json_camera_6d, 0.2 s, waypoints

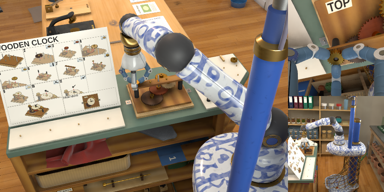R -31 -44 1267, 6 76 65, 84 32 -44, 23, tips 0 -20 131, 18 10 132, -16 10 131. Base. Camera 1788, -5 -76 -65
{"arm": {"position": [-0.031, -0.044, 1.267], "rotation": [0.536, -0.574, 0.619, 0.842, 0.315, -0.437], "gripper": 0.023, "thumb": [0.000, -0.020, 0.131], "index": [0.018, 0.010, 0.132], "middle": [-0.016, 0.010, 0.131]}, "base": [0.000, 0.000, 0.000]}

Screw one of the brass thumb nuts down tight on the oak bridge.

{"arm": {"position": [-0.031, -0.043, 1.266], "rotation": [0.536, -0.573, 0.620, 0.842, 0.314, -0.438], "gripper": 0.009, "thumb": [0.000, -0.017, 0.130], "index": [0.012, 0.007, 0.129], "middle": [-0.011, 0.007, 0.129]}, "base": [0.000, 0.000, 0.000]}
